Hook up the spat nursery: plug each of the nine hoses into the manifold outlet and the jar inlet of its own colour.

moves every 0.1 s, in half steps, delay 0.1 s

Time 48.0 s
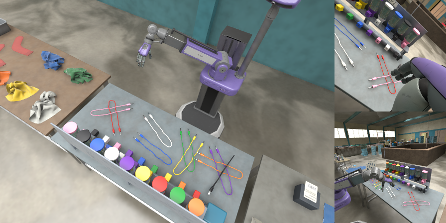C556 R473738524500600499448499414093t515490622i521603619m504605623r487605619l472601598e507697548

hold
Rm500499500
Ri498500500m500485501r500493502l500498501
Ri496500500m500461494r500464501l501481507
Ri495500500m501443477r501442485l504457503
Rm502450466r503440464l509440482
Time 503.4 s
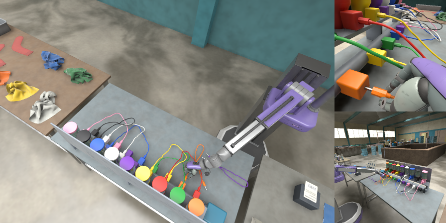C556 R551815335473583451413500549000t517535624i516562622m507534582r491531574l482531566e611769363

Rt500499499i500501500
hold
R502498504t500497500i500504501
R503496506502500498500t499495499i499504500m500501502r500500501l500500502
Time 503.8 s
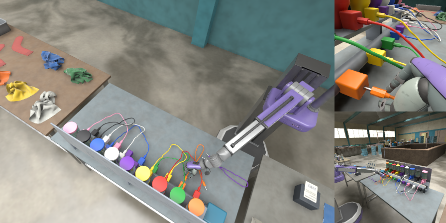C556 R552815335473583451413500549000t517533623i516563622m507534582r491531574l482531566e611769363

R503496506t499497499i500502500m500501503r500500502l500501502
R503496506t498499499i500499500m500501504r500501503l500501502
Rm500501503l500501502
R502498502l500501502
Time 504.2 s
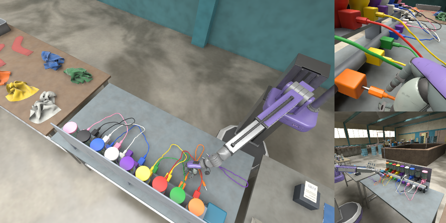C556 R552815336473584452413500549005t516530622i516565623m507535585r491531577l482532568e611768363

Rr500500501
Rt500501500l500500502
hold
Rt500504500i501497500
Rt500506499i501495499
hold
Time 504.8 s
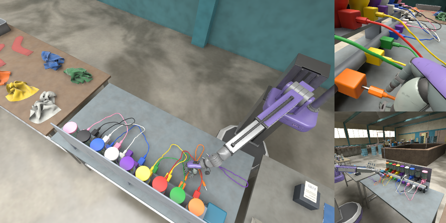C556 R552815336473584452413500549002t515532622i516563622m507536586r491531578l481532570e611768364

Rt500505500i500497499
Ri499503500
Rt500503500i499505501
Rt500499500i499505501
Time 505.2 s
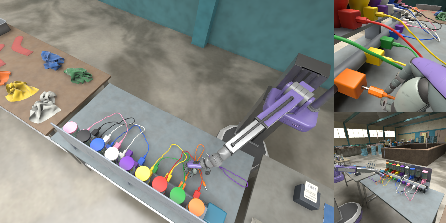C556 R552815336473584452413500549000t515537622i516561622m507536586r491531578l481532570e611768364

hold
Ri500499500
Ri500499500
hold
Ri501497500
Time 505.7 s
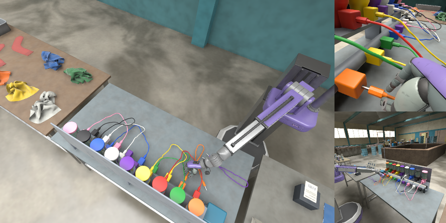C556 R552815336473584452413500549000t515536622i516564622m507536586r491531578l481532570e611768364

Ri501495499
hold
Ri500496499
Ri500499500
Ri499505501
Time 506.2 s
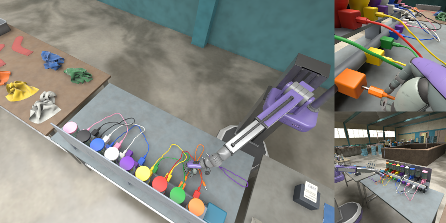C556 R552815336473584452413500549000t515536622i516558621m507536586r491531578l481532570e611768364

Ri500503501
R500498498i500498500
R499498494
R499498490i501495499
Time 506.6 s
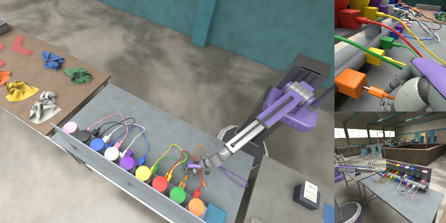C556 R552815336473584452413500549000t515536622i516559622m507536586r491531578l481532570e611768363

R499498488t500502500i500499500
R498498482t502512496i502490497m500500498r500499498l501500499
R498498478t504523489i504479492m500498496r500499496l502499496
R498500476t506532482i507467484m500498496
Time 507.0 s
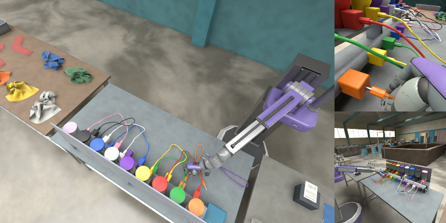C556 R552815334473584452413500549000t514538622i516559622m507536586r491531577l482532570e611768362

R498502476t505529484i506469485m500498496r500499496l502499496
R496502472500498500500t505529484i506468485m500498496r500499496l502499496
R495500469t505529483i506467484m500498496r500499496l501499496
R492500473i507467484m500498496r500499496l501499496
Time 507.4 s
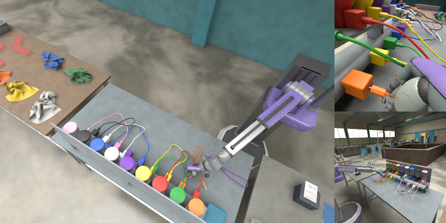C556 R551815332473584453413500550000t515541621i516559622m507535583r492530573l484530564e610768359

R490500477t505529483i507466483m500499496r500499496l501500497
R492498475m500499496r500499496l501500497
R490498471m500499496r500499496
R492498471m500499496r500499496
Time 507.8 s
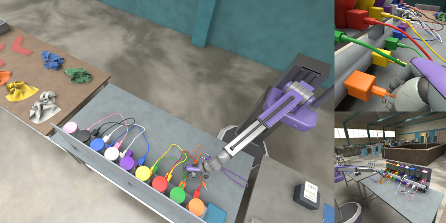C556 R550814331473584453413500550000t514541620i516559622m506535580r492529569l484530559e609768357

R492498471m500499496r500500496l500501499
Rm500499496
Rm500499496r500500497l500501499
Rm501499496r500500497
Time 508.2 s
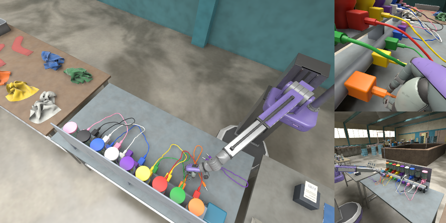C556 R550814331473584453414500550000t512541620i516561622m506534575r492528566l483531557e608768357

R496500478
Rm500499497
R500502496500500500500t511525487i507466485m500499499r500501499l500500502
R499502490500498502500t509510495i503480494m500500505r499501505l501499504
R499500490498496502500t507493501i500498500m500500509r499503508l500500507
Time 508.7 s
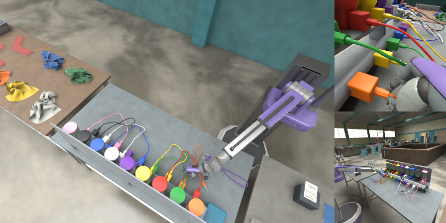C556 R550814330473584453414500550000t509542620i516562622m507533572r492528565l483531557e608768356

R502500496t506487502i499505500m500502508r499502510l499501509
R507498507t508486503i499506501m500501505
R510494521t504490502i499505501m499503508r500500505
R513480531500498500500t501497500r500501503l500501505
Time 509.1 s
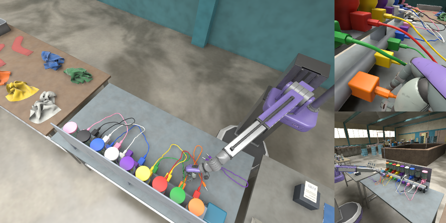C556 R550814330473584452413500549005t515531621i515566623m507534580r491531575l482531566e609768357

R515464533t499500500i500501500
R521450532500490500500t499501500i500499500
R530438529500476498500i500498500
R538434527498460496500
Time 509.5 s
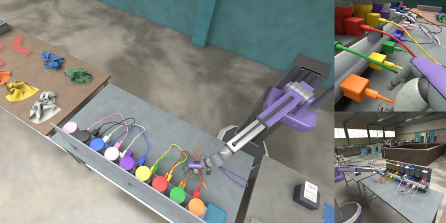C556 R553808336475584451411500546010t515527622i515568623m506536587r491532578l482532570e612763364

R544438524498444496500
R548456522496434496500
R549486520497428494500
R547516516499428494500
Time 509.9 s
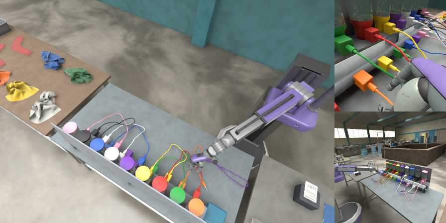C556 R562797340494584446401503514009t515528622i515567623m506536587r491532578l482532570e614752379

R545538514499434494500
R537544509498446496500
R527538508498462496500
R516522505498478498500
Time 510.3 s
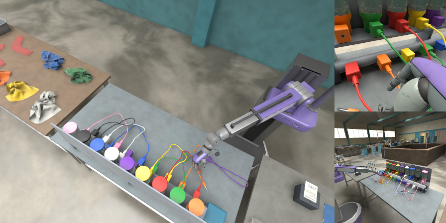C556 R572803343521583448404506471009t515528622i515567623m506536587r491532578l482532570e609756390

R508510503
R502502500500496498500
hold
hold
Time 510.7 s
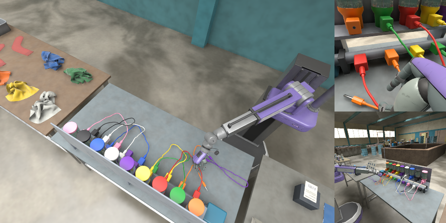C556 R574806343527583450408506462009t515528622i515567623m506536587r491532578l482532570e607759392

hold
hold
hold
R502500500
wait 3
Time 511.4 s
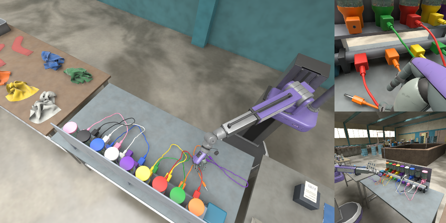C556 R574806343527583451408507461009t515528622i515567623m506536587r491532578l482532570e607759392

R505498492t500502500i500499500
R510500481
R517508465500498502500t500501500
R522518454
R525534446500498500500
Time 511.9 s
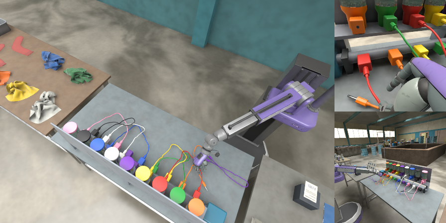C556 R575807339527583451408507461007t515529622i515566623m506536587r491532578l482532570e608760389

R525544446500498500500
R522554454500498500500
R517554463
R512546475
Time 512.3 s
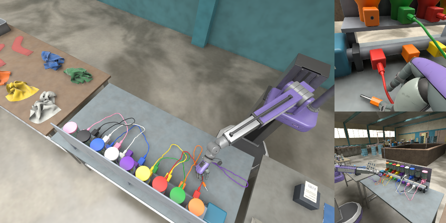C556 R580815329528583451409507459007t515529622i515565623m506536587r491532578l482532570e611767380

R509540485500498500500
R507532493
R506524495
Ri500499500
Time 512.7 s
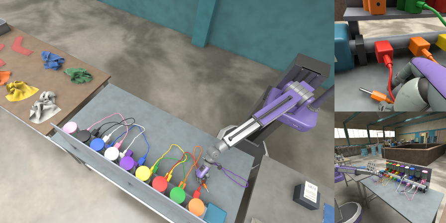C556 R581823325528583451409506459007t515529622i515566623m506536587r491532578l482532570e612774376

R502500502
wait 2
Rt500504500i501496500
R502500502498500500500t500505500i501495499
Rt500505500
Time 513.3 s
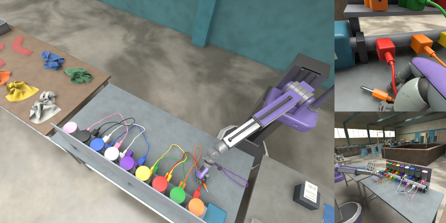C556 R581824325528583451409506459006t515530622i515566623m506536587r491532578l482532570e612775376

R502500502500500500500t500505500
Ri499502501
R500500500500500500500t499500500i499505501
Rt500509496i500497499m500499499r500499498
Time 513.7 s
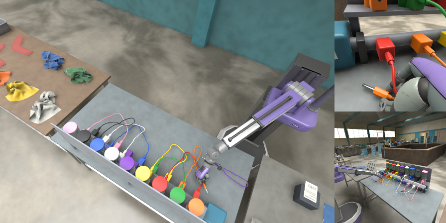C556 R582824325528582451409507459000t516534623i516563622m506536587r491532578l482532570e612775376

Rt501518492i502485496m501498496r500499496l501499497
Rt503524489i504478493l502499496
Rm500498496r500499496
Rm500498496r500499496l502500496
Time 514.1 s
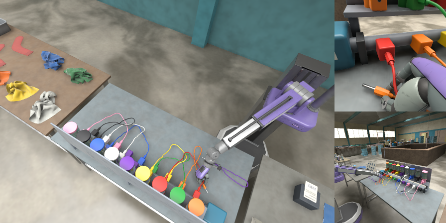C556 R581824325528582451409506459000t515539620i516563622m507535584r491531576l483531567e612775376

Rm500498496r500499496l501499496
Rm500499496r500499496l501499496
Rt501513494i499486496m500499496r500499496l500499496
Rt501508497i499492498m500499496r500499496
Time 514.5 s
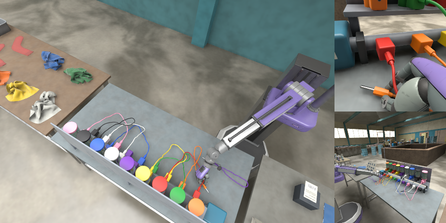C556 R581824325528582451409507459000t516540620i518563622m507533580r492530572l484530562e612775376

Ri499492498m500499496r500499496l500500498
Rt501511496i501489497m500499496r500499496l501501498
Rt502513495i502487497m500499496r500500496
Rt502516494i502484496m500499496r500500496l500501499
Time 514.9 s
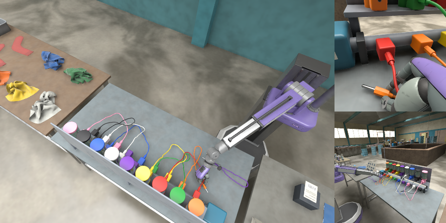C556 R581824325528582451409506459000t515539621i516564622m507533575r492529568l483530559e612775376

Rt502518492i502482495m500500497
Ri502481495
Rt502512495i502486497m500501503r500500501l500500502
Rt501500499i501495499m500500507r500500503l500500505
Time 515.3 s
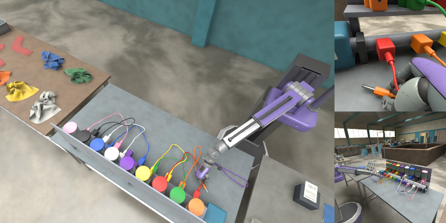C556 R581824325528582451409506459000t515539621i516563622m507532571r492529565l483531557e612775376

Rt501492501i500502500m500503513r499501508l499501512
Rt500491501i499503500m499504513l500501508
Rt500492501m499505511r500501505
Rt500496500i499503500m500504508r500501503l500501502
